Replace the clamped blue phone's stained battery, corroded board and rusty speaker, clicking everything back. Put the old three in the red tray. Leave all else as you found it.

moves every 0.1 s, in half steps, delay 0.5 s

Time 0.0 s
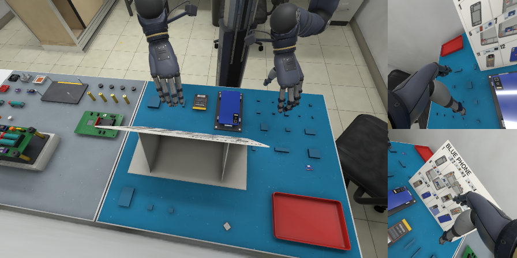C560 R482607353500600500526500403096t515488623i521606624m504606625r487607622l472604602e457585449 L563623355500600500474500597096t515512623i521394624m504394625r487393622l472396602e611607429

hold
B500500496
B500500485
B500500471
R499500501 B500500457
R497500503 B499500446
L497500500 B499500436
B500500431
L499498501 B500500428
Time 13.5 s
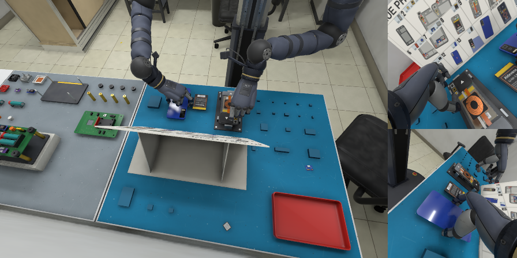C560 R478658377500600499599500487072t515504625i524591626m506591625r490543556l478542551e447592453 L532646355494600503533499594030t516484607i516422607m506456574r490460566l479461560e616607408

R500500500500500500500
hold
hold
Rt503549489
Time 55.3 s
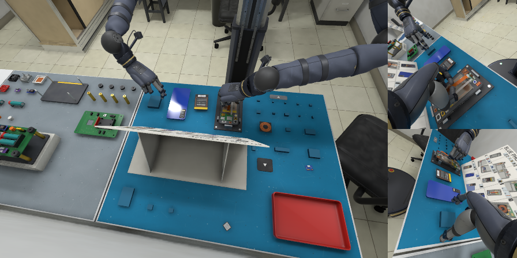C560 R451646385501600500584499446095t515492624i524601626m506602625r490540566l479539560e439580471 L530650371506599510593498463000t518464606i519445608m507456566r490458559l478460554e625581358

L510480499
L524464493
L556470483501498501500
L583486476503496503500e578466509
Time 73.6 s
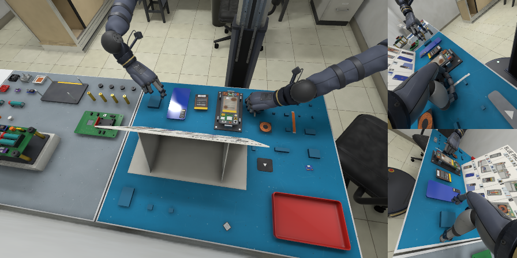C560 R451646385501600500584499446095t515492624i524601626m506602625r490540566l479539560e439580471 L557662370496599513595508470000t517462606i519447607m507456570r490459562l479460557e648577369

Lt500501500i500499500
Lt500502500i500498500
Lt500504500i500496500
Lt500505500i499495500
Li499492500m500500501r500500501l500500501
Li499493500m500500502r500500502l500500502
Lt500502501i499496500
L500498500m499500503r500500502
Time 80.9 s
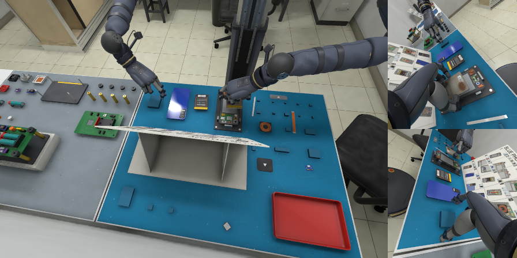C560 R451646385501600500584499446095t515492624i524601626m506602625r490540566l479539560e439580471 L535643366501600507600500493032t517485609i515420610m506455563r490457556l478458551e637581364

L565500421499462501500i502514496
L563500418499462501500e525478506
L560500415499462501500
L553498411500462500500t500487497i501514496
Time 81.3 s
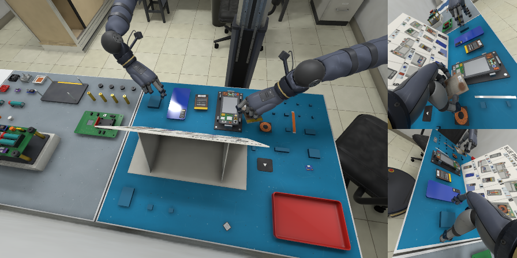C560 R451646385501600500584499446095t515492624i524601626m506602625r490540566l479539560e439580471 L549642349497600507598501521032t516485609i516419610m506455563r490457556l478458551e649575368

L547500408501462501500
L539498405499464501500
L535500403499464501500
L532500403500462500500
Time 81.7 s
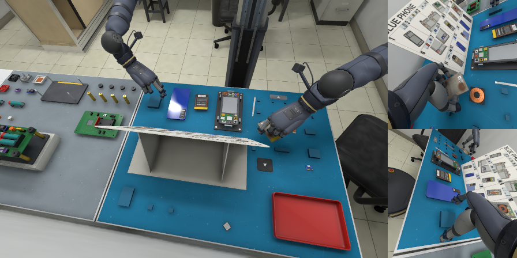C560 R451646385501600500584499446095t515492624i524601626m506602625r490540566l479539560e439581471 L561642333495600506589502545033t516485609i516420610m506455563r490457556l478458551e657570370

L530498402500462500500
L527498402499462501500
L527500402499462501500
L527502402497462500500
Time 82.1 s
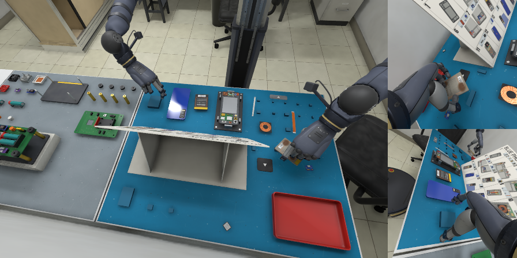C560 R451646385501600500584499446095t515492624i524601626m506602625r490540566l479539560e439580471 L573642310492600504571503571033t516485609i516420610m506455563r490457556l478458551e656570369

L527506402497462500500
L524524416500466500500
L518542432500474500500
L509544461499486499500
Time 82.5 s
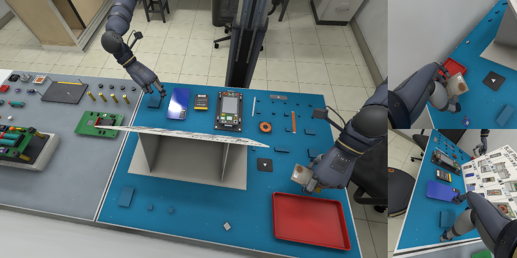C560 R451646385501600500584499446095t515492624i524601626m506602625r490540566l479539560e439580471 L580642289490599502547503588033t516485609i516420610m506455563r490457556l478458551e649573365

L502534487
L500520500
L501508501
L500502500497500500500
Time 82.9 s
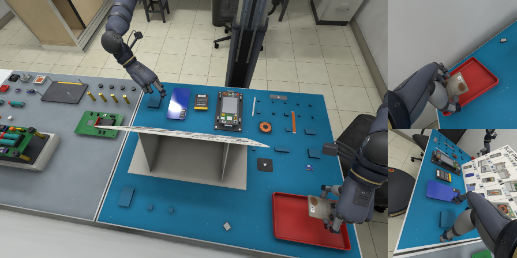C560 R451646385501600500584499446095t515492624i524601626m506602625r490540566l479539560e439580471 L585644268489599500522503598033t516485609i516420610m506455563r490457556l478458551e636575358

hold
hold
hold
L500520503500498500500
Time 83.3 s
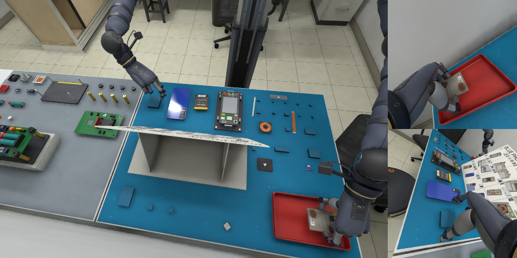C560 R451646385501600500584499446095t515492624i524601626m506602625r490540566l479539560e439580471 L586652263489599499515503599033t516485609i516420610m506455563r490457556l478458551e628577355

L498540504
L497544503
L499532501
L500516500
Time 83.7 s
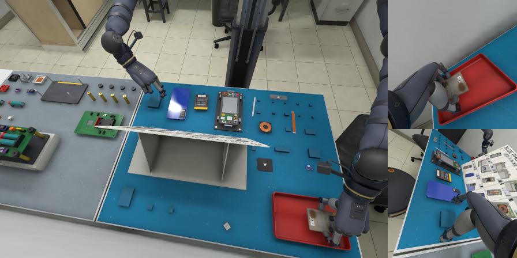C560 R451646385501600500584499446095t515492624i524601626m506602625r490540566l479539560e439580471 L586652263489599498515504599033t516485609i516420610m506455563r490457556l478458551e628577356

hold
hold
hold
L500500500
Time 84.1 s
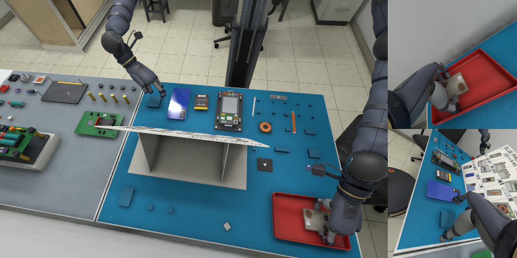C560 R451646385501600500584499446095t515492624i524601626m506602625r490540566l479539560e439581471 L586659263489599498514504599033t516485609i516420610m506455563r490457556l478458551e623579356

hold
L501502499
hold
hold
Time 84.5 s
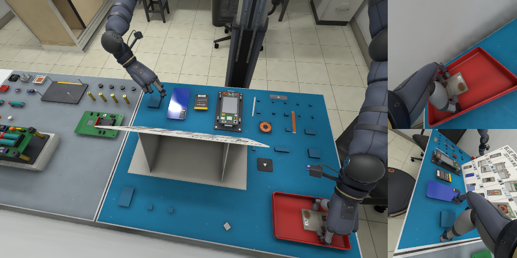C560 R451646385501600500584499446095t515492624i524601626m506602625r490540566l479539560e439580471 L586660263489599498514504599033t515485608i516420610m506455563r490457556l478458551e621579355

L500500500
hold
Lt502487497
hold
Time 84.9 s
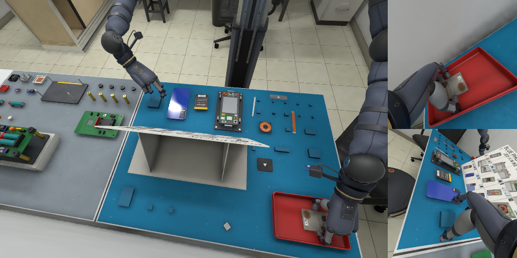C560 R451646385501600500584499446095t515492624i524601626m506602625r490540566l479539560e439581471 L586660263489599498514504599033t516485608i516420610m506455563r490457556l478458551e622579355

hold
Lt500493499i501508498
Lt499499500i500501500
Lt499502502i500499502
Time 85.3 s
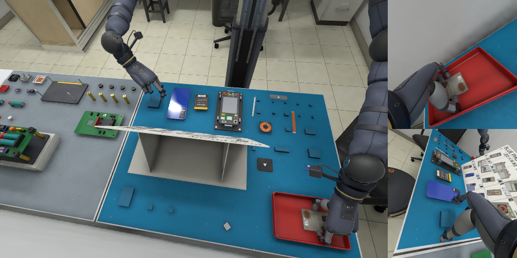C560 R451646385501600500584499446095t515492624i524601626m506602625r490540566l479539560e439581471 L586660263489599498515504599033t516485608i516420610m506455563r490457556l478458551e622579355

Lt499503503i500497504
Li500497504
Lt499502502
Lt499502503
L501502501
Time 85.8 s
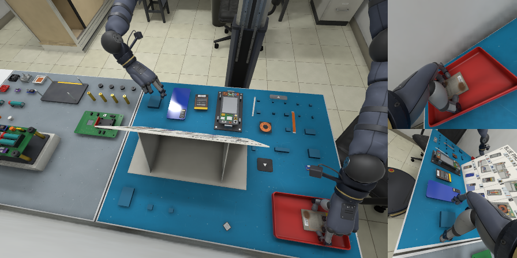C560 R451646385501600500584499446095t515492624i524601626m506602625r490540566l479539560e439580471 L586660263489599498514504599033t517485608i516420610m506455563r490457556l478458551e622579355

L503498503t499503502
L503490503
L501486501
Lt500501500
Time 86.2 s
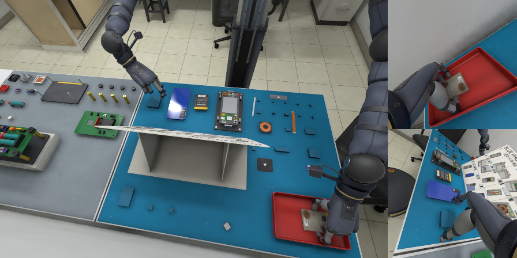C560 R451646385501600500584499446095t515492624i524601626m506602625r490540566l479539560e439580471 L586660263489599498514504599036t516487611i515417614m506455563r490457556l478458551e622579355

Li500501500m500501505r500502503l501501504
Lt501499500m500501506r500503504l500501503
Lm500500506r500502507l501502506
L500486500t500499499i499501499m500500506l500501503
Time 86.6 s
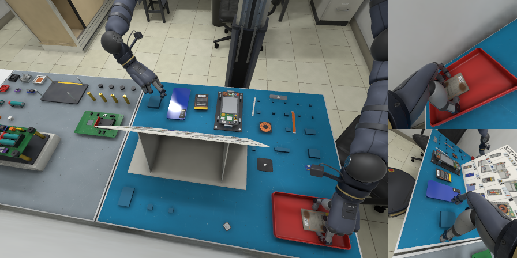C560 R451646385501600500584499446095t515492624i524601626m506602625r490540566l479539560e439581471 L586659263489599498514504599038t515489613i515417614m506455563r490457556l478458551e623579356

L499460501m500500506r500500503
L495440515500506500500r500500502l500500502
L486432544500516500500t500500499r500500502
L477442572500524500500
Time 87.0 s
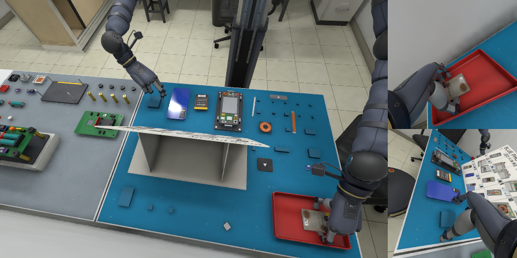C560 R451646385501600500584499446095t515492624i524601626m506602625r490540566l479539560e439581471 L586657263489599498514504599038t515490613i516417614m506456565r490458558l478459553e624579356

L470466593503530500500r500500502l501500501
L467488604503534500500l501500501
L464498607501534499500e552490534
L464500607501534499500
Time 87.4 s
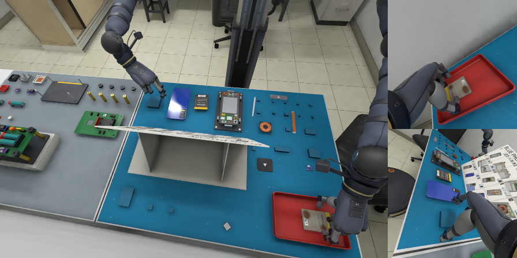C560 R451646385501600500584499446095t515492624i524601626m506602625r490540566l479539560e439580471 L586652264489599498515504599036t515488613i515418613m506456573r490460563l478460557e630577357

L464502607503534500500
L464504607501534501500
L464502607500534500500
L461500607501534499500
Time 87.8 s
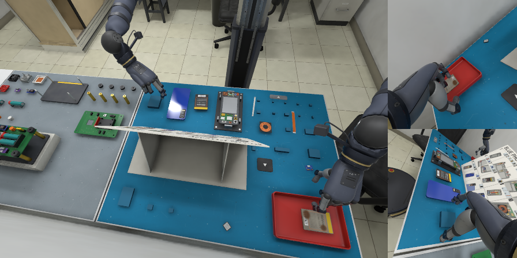C560 R451646385501600500584499446095t515492624i524601626m506602625r490540566l479539560e439581471 L581641280489599500533504594036t515488612i515418613m506456574r490460566l478461559e645576365

L458500604501532499500
L453502598501532499500
L442500592501534499500
L429500585501534499500
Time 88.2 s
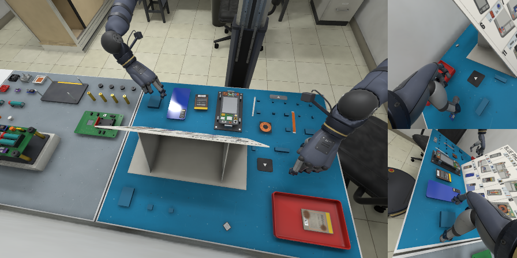C560 R451646385501600500584499446095t515492624i524601626m506602625r490540566l479539560e439580471 L574641304491600502556503583036t515488612i515418613m506456574r490460566l479461559e654574371

L419500575500532500500
L412500568500532500500e448528475
L408500563501532499500
L408498560501534499500
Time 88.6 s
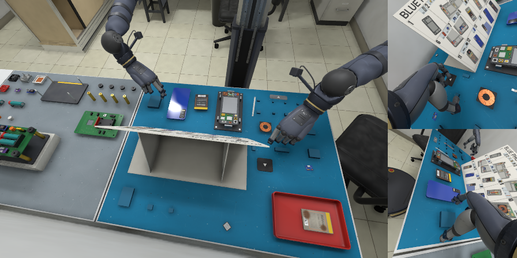C560 R451646385501600500584499446095t515492624i524601626m506602625r490540566l479539560e439580471 L564641329493600504577503564036t515488612i515418613m506456574r490460566l479461559e657575375

L408498560501534499500
L408500560500532500500
L407500562500532500500
L405500560500532500500
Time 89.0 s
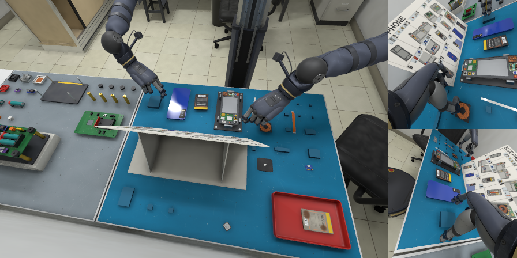C560 R451646385501600500584499446095t515492624i524601626m506602625r490540566l479539560e439581471 L547641347495600506590502543036t515488612i515418613m506456574r490460566l479461559e649580373

L407502559500532500500
L414516558501530499500
L425536549500528500500
L446550536500520500500
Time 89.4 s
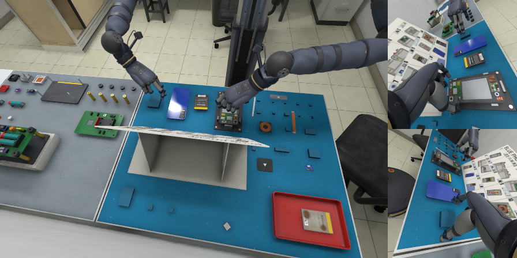C560 R451646385501600500584499446095t515492624i524601626m506602625r490540566l479539560e439581471 L527641361497600507598501519036t515488612i515418613m506456574r490460566l479461559e632587367

L474550516500510500500
L494538506
L503518500
hold
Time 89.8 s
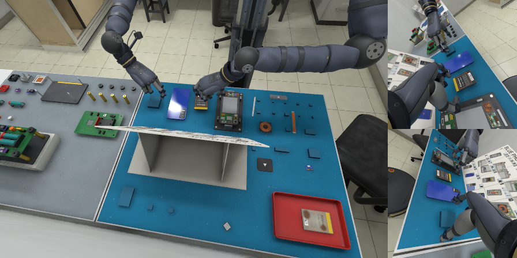C560 R451646385501600500584499446095t515492624i524601626m506602625r490540566l479539560e439581471 L510642373500600507600500498036t515488612i515418613m506456574r490460566l479461559e611590364

hold
hold
L500500500
hold
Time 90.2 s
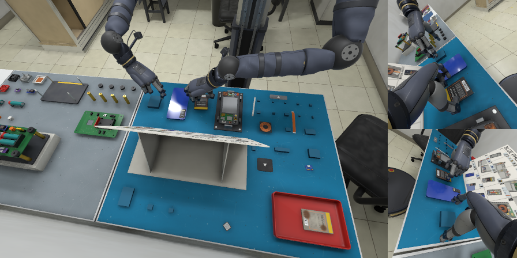C560 R451646385501600500584499446095t515492624i524601626m506602625r490540566l479539560e439581471 L500653379502600507599500485036t515488612i515418613m506456574r490460566l479461559e601592367

hold
L506516500500494500500
L510530502499488499500
L507528502499490499500
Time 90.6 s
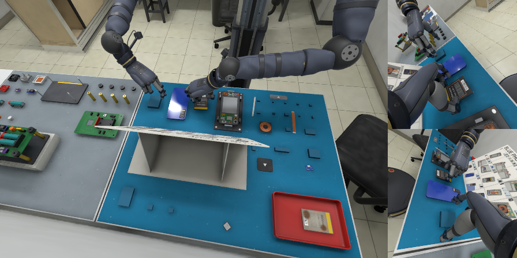C560 R451646385501600500584499446095t515492624i524601626m506602625r490540566l479539560e439581471 L500653379501600507599500485036t515488612i515418613m506456574r490460566l479461559e602592367

L503518500499494501500
L500508500
hold
hold
Li501504494
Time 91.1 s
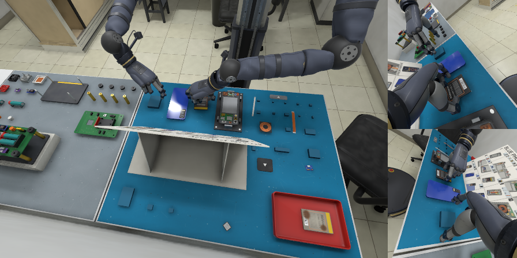C560 R451646385501600500584499446095t515492624i524601626m506602625r490540566l479539560e439581471 L501656379501600507599500488036t515488612i515418613m506456574r490460566l479461559e603594369

Li501505494
Lt500499500i500500501
Lt500494499i500502503m500500499r500500499l500500499
Li500502503m500500497r500500497l500500498
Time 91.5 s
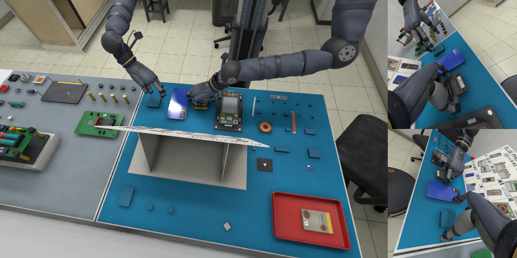C560 R451646385501600500584499446095t515492624i524601626m506602625r490540566l479539560e439581471 L502659379500600507600500492036t515488612i515418613m506456574r490460566l479461559e603595371

L500496500i501504499
L500490500t501495499m500500497r500500497l500500498
L500482500i501504499
L500476500t500496499i500504499m500500498r500499498l501500498
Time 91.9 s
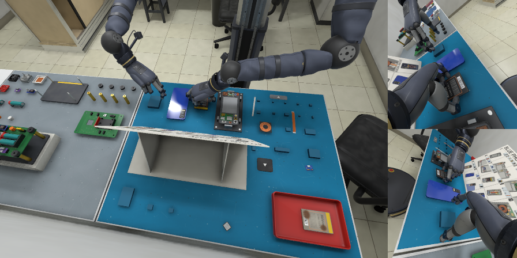C560 R451646385501600500584499446095t515492624i524601626m506602625r490540566l479539560e439581471 L501659379501600507600500492035t515489612i516421609m506456574r490460566l479461559e603595371

L503476500t500495499i500505499m500500498r500499498l501499498
L501480501t500494499i501506499m500500498r500499498
L500488500i501507499m500500498r500499498
Lt500493499i501508498m500500498l500500499
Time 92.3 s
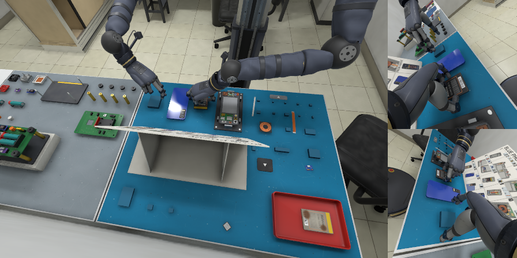C560 R451646385501600500584499446095t515492624i524601626m506602625r490540566l479539560e439581471 L502658379501600506600500492032t515485611i516421611m506456571r490460563l478461557e603595370

Lt500492499m500500498r500499498
Lt500491499i501509498m500500498l500500498
L500500500t500490498m500500498r500500498
Lt500489498i501510497r500500498l500499498
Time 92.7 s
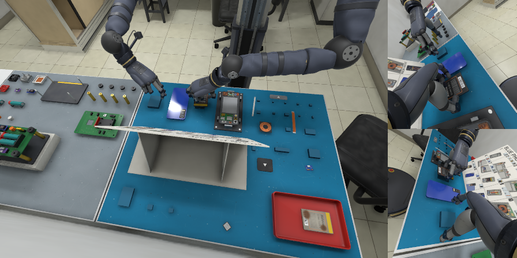C560 R451646385501600500584499446095t515492624i524601626m506602625r490540566l479539560e439581471 L502653379500600506600500492032t515485611i516421611m506456568r490459561l479460555e604594369

L500496500
L504480499t501488498i502512497m500499498r500499499e505490487
L513464496
L541466491501502501500
L571478484503504500500
L587488478503504500500
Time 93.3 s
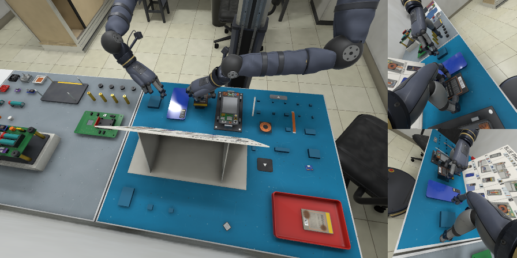C560 R451646385501600500584499446095t515492624i524601626m506602625r490540566l479539560e439581471 L502653379500600507600500492032t515486611i516421611m506456565r490458558l478459552e604594369

L590496478501504501500t501488497r499499499l500500499
L585506479501504501500
L574512482503504500500
L548522490503504500500
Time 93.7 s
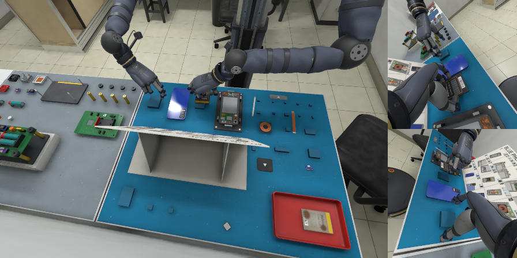C560 R451646385501600500584499446095t515492624i524601626m506602625r490540566l479539560e439581471 L506647378500600507600500492032t515485611i516421612m506455563r490457557l478459552e609592366

L523528495
L507522499
hold
hold
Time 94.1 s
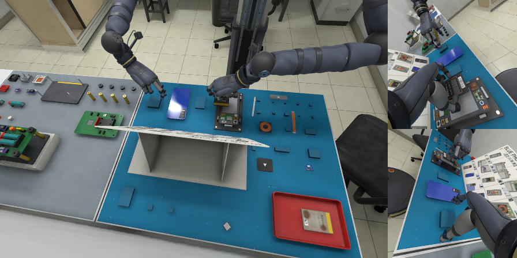C560 R452646385501600500584499446095t515492624i524601626m506602625r490540566l479539560e439581471 L525646373499600508599501489032t515485611i516421612m506455563r490457556l478459551e627586364

hold
hold
hold
hold
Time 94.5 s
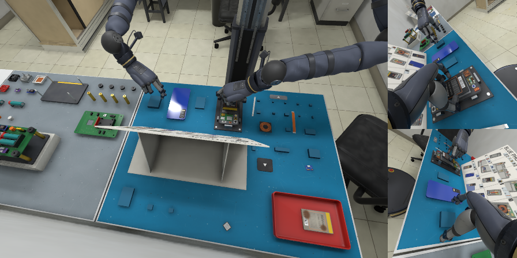C560 R451646385501600500584499446095t515492624i524601626m506602625r490540566l479539560e439581471 L531651371499600509599502487032t515485611i516421612m506455563r489456556l478459551e632584365

L499508499
L499516499
L500514500
L500508500
L500504500
L500502500
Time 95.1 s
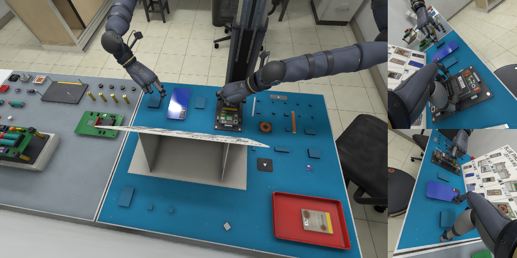C560 R451646385501600500584499446095t515492624i524601626m506602625r490540566l479539560e439581471 L531651371500600509599502487032t515485611i516421612m506455563r489456556l478459551e632584365

L500500500500498500500
hold
hold
Lt500491499i501509498
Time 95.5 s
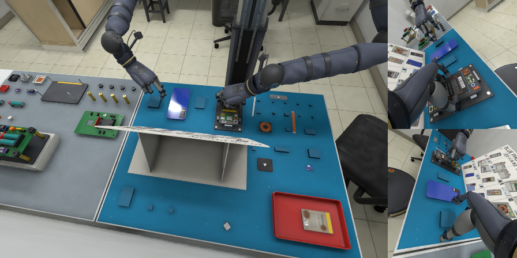C560 R451646385501600500584499446095t515492624i524601626m506602625r490540566l479539560e439581471 L531654371500600509599502487032t516485611i516421612m506455563r489456556l478459551e631585365

Lt500497499i500503499
Lt500501501i500499501
L500498500t500501502i500499502
L500494500t500501502
